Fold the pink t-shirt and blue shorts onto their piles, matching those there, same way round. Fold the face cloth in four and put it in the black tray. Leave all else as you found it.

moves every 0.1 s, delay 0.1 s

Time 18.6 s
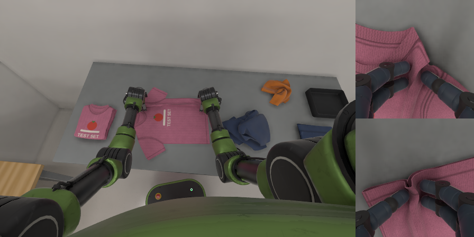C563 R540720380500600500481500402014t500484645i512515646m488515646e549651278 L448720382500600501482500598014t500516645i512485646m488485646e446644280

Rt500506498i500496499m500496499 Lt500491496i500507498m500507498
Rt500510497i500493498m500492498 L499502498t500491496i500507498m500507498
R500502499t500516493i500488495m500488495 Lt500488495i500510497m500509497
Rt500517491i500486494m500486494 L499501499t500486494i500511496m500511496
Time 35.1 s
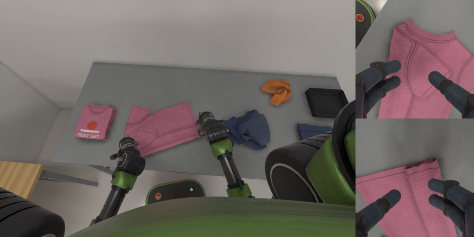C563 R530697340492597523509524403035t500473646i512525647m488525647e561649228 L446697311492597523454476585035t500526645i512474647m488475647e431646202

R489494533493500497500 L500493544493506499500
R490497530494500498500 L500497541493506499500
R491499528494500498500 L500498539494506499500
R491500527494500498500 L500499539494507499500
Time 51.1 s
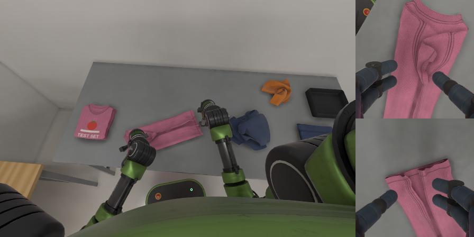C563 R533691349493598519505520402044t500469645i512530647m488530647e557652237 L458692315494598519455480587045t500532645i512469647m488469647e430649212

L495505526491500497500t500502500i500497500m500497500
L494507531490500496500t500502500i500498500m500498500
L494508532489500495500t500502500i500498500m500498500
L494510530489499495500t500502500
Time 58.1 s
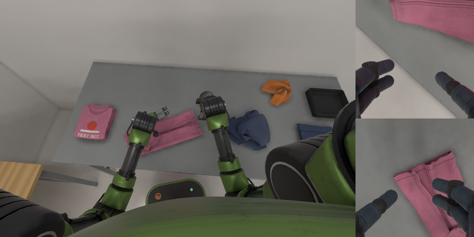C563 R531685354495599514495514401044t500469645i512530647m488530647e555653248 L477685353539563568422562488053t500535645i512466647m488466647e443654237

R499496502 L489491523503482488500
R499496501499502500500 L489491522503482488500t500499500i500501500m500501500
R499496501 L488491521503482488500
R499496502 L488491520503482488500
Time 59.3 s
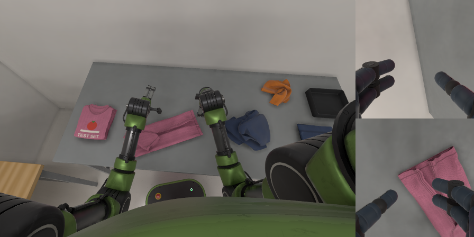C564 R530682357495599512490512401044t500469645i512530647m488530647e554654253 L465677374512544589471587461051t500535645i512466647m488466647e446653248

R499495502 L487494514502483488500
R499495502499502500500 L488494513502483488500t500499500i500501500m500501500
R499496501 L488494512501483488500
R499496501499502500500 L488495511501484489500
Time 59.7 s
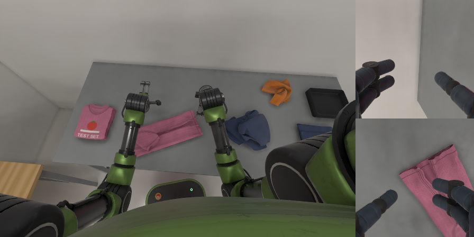C564 R530681358495599511487511401044t500469645i512530647m488530647e553654255 L460675379499541591493591459051t500535645i512466647m488466647e446653252

L492497507501489492500
R500498500500501500500
hold
hold
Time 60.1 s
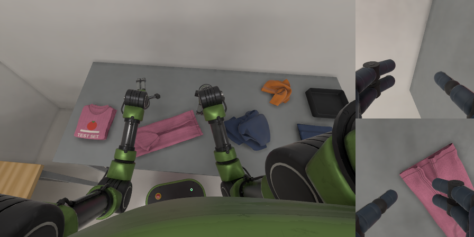C564 R530680358495599510486510401044t500469645i512530647m488530647e553654256 L457674383490541591508591460050t500534645i512467647m488467647e447652255

L500499498
hold
R499499500 L498498501500497498500
R499497500 L494496504500492494500
R498496501500501500500 L491495507500487490500
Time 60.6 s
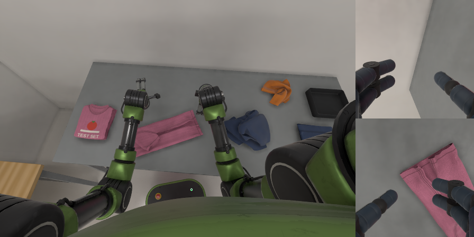C564 R530680358495599511486510402044t500469645i512530647m488530647e553654256 L456674383489541591509591460050t500534645i512467647m488467647e447652255

R498495501 L490496508500484488500
R498496501499502501500 L491496508500483488500
R499496501 L492497508500484488500
R500496501499502500500 L493497507500484488500
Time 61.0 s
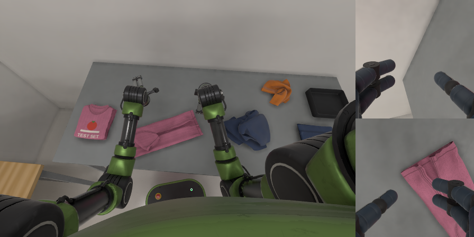C564 R529679359495599510484510402044t500469645i512530647m488530647e552654257 L453673385479543588527589463050t500534645i512467647m488467647e447651259

R500495501 L493498507500484488500
R499495502500502500500 L494498506500484487500
R498495502 L495498505500485488500
R498495502499502501500 L496498504499485488500i500501500m500501500
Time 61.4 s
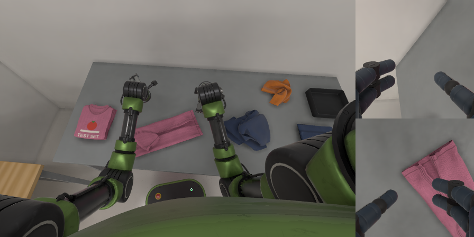C564 R529677360495599510482509402044t500469645i512530647m488530647e552654260 L450672388468547582549583471050t500534645i512467647m488467647e448650264

R499496501499502500500 L498499504499485488500
R499495501499502500500 L499499504499485487500
R499495501499502500500 L500500503498485487500
R499495501 L501500502498485488500
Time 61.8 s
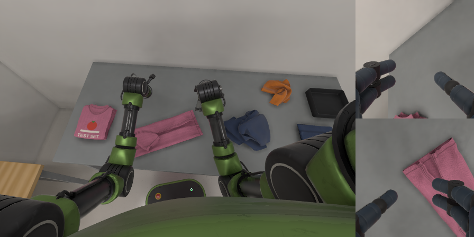C564 R529676360495599509480508402044t500469645i512530647m488530647e551654261 L449672390462553576563575479049t500534645i512468647m488468647e448649267

R499495501500502500500 L502499502498486488500
R499495501500502500500 L504499502498486488500t500499500
R499495501500502500500 L505500501498486487500
R499495501499502501500 L507499501497486487500
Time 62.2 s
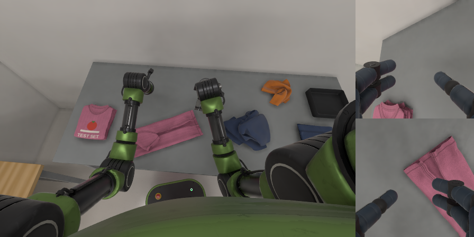C564 R528675361495600508478507403044t500469645i512530647m488530647e550654263 L450673390458560568576564490049t500534645i512468647m488468647e448647271

R498495501499502501500 L508500500497486488500
R498495502499502500500 L509500500497487488500
R499495502500502500500 L510499500497487488500
R499495501500502500500 L512499500496487487500i500501500m500501500
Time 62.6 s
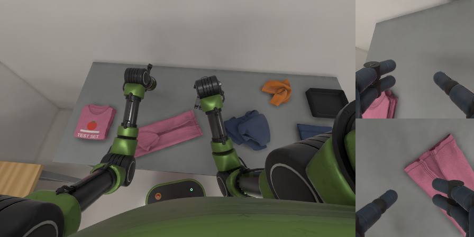C564 R528673362494600507475506403044t500469645i512530647m488530647e550653265 L452673391457569558585552501049t500533645i512468647m488468647e449646275

R499495501500502500500 L514499499496487487500
R499495501499502500500 L515499499495487488500
R499495501499502500500 L516499498495487488500
R499495501499502501500 L518498498495487488500
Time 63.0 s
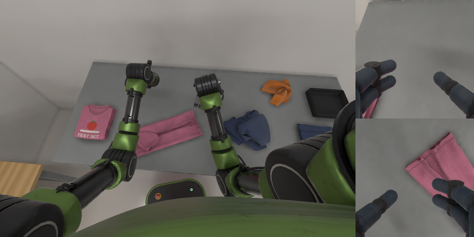C564 R528672363494600507473505404044t500469645i512530647m488530647e549653267 L457673391459578548591539513048t500533645i512468647m488468647e450644279

R498495501500502501500 L519498497495488487500
R498495501500502500500 L521497497495488487500t500499500
R498495501500502500500 L521496497495488488500
R499495501499502500500 L523496496494488488500
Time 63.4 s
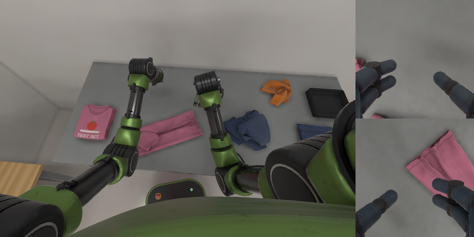C564 R527670363494600507471505404044t500469645i512530647m488530647e549653268 L464673390465586537593527525048t500533645i512468647m488468647e452642282

R499495501499502500500 L524495496494489488500
R499494501500502500500 L525494496493489488500
R498494501500502501500 L526495495493489488500
R498494500500503501500 L527494494493489488500i500501500m500501500
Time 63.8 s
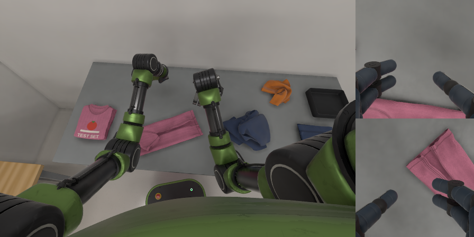C564 R527669364494600506468504405044t500469645i512530647m488530647e548653270 L472672389474593526592516536047t500532645i512468647m488468647e454640286

R499495500 L529493494493489488500
R499495501499502500500 L530492493492490488500
R499495501499502500500 L531491493492490488500
R498495501499502500500 L532490492491490488500
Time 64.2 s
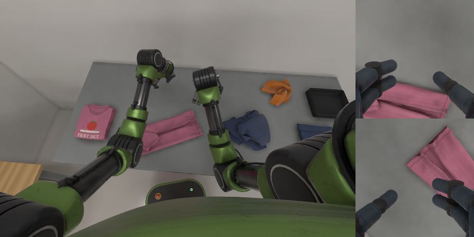C564 R526667365493600506466503406044t500469645i512530647m488530647e547652273 L483670386486598513587506548046t500532645i512469647m488469647e457637290

R498495501500502500500 L532490492491490488500
R498494501500502500500 L532489492491491489500
R499495500500502501500 L531490491492492490500
R499495500500502501500 L527490492493493491500t500499500
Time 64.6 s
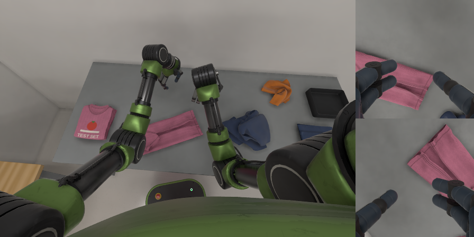C564 R526665365493600505463502407044t500469645i512530647m488530647e546652274 L495667384499600501582500558046t500532645i512469647m488469647e459634292

L522492493494494493500
R499497499500501500500 L514494495496496495500
R499498499 L507497497
hold
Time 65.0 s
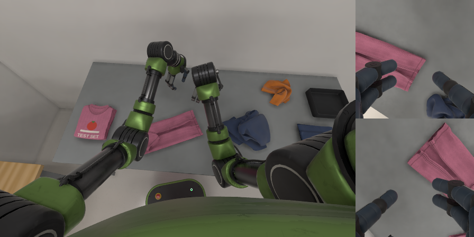C564 R526664366492600505462502408044t500469645i512530647m488530647e546652275 L502664382506600495577498563046t500532645i512469647m488469647e461633294

hold
hold
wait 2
B500505495
B500515485
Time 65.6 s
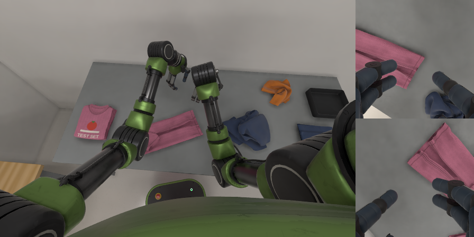C564 R526664366493600505462502408044t500469645i512530647m488530647e546652275 L503664382507600495577498563046t500532645i512469647m488469647e461633294

B500526474
B500536464
B500546455
B500554447
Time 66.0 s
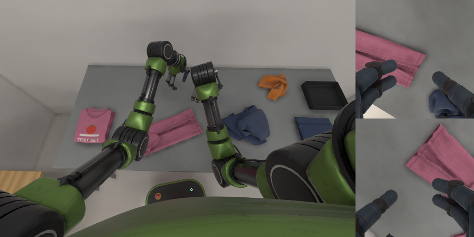C564 R524664365492600505462502408044t500469645i512530647m488530647e543652273 L501664381507600495577498563045t500532645i512469647m488469647e458633293

B501560441
B502564436
B502567433
B502568432
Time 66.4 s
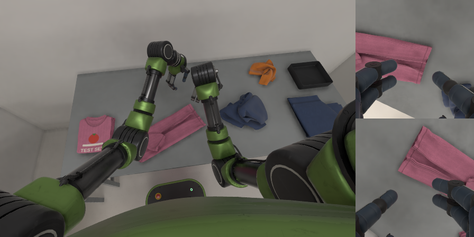C563 R525664366493600505462502408044t500469645i512530647m488530647e546652276 L502664382507600495577498563045t500532645i512469647m488469647e460633294

B502567433
B502565435
L500499499 B502561439
B501556444
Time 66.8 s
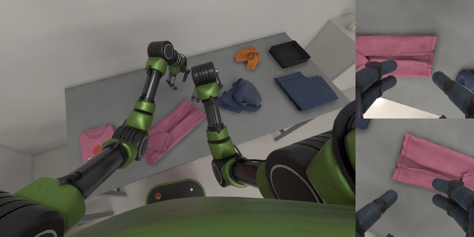C564 R526664366493600505462502408044t500469645i512530647m488530647e546652276 L503664382507600495577498563045t500532645i512469647m488469647e461633294

B501548452
B500539461
B500529470
B500519480
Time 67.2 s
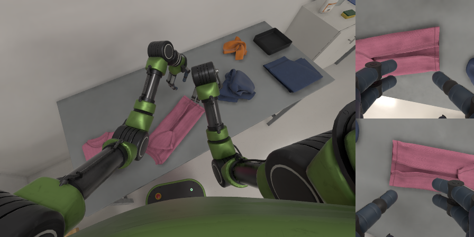C564 R526664366493600505462502408044t500469645i512530647m488530647e547652275 L503664382507600495577498563045t500532645i512469647m488469647e462633294

B500509491
hold
hold
hold
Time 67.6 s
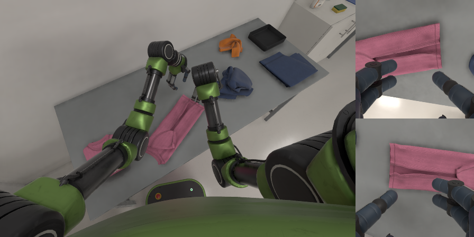C564 R526664366493600505462502408044t500469645i512530647m488530647e547652275 L503664382507600495577498563045t500532645i512469647m488469647e462633294

hold
hold
hold
R499502499e500503501 L499502499e500502501
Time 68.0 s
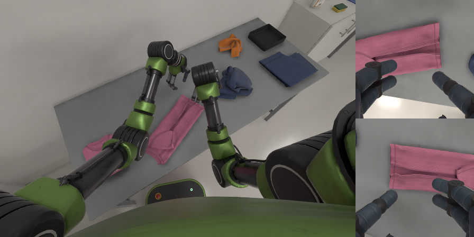C564 R526664366493600505462502408044t500469645i512530647m488530647e546652275 L503664382507600495577498563045t500532645i512469647m488469647e461633294

R500509499e500509501 L500509499e500508501
R500517499e500517501 L500517499e500517501
R500525499e500523500 L500525499e500523501
R500531499e501526499 L500531499e500526500
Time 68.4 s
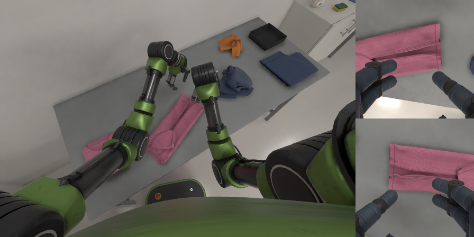C564 R525665366493600505462502408044t500469645i512530647m488530647e546653275 L503665382507600495577498563045t500532645i512469647m488469647e461634294

R499530499e500526499 L499530499e500526500
R499527498e500526500 L499527498e500526500
R500525498e500526501 L499524498e500525501
R500524498e500526501 L500524498e500525501
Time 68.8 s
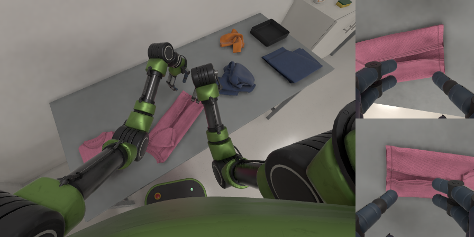C564 R526666366493600505462502408044t500469645i512530647m488530647e546652274 L503666382507600495577498563045t500532645i512469647m488469647e461633293

R500526499e500526501 L500526499e500525501
R499525499e499526502 L500525499e500525501
R499526499e500526502 L499526499e500525501
R500524499e499526502 L499524499e500525501
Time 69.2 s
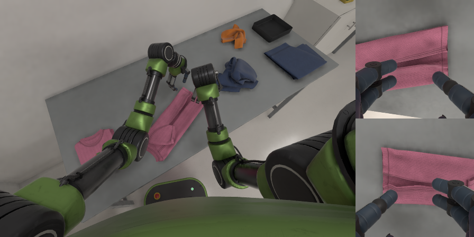C564 R526666366493600505462502408044t500469645i512530647m488530647e546652274 L503666382507600495577498563045t500532645i512469647m488469647e461633293

R500523499e499526502 L499524499e500525501
R500520499e499525504 L500520499e500524502
R499514499e499520504 L500513499e501519503
hold
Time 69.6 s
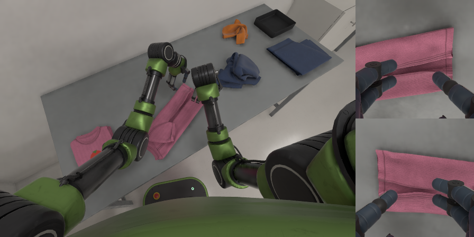C564 R526665366493600505462502408044t500469645i512530647m488530647e546652274 L503665382507600495577498563045t500532645i512469647m488469647e461633293

hold
R500499499
hold
hold
hold
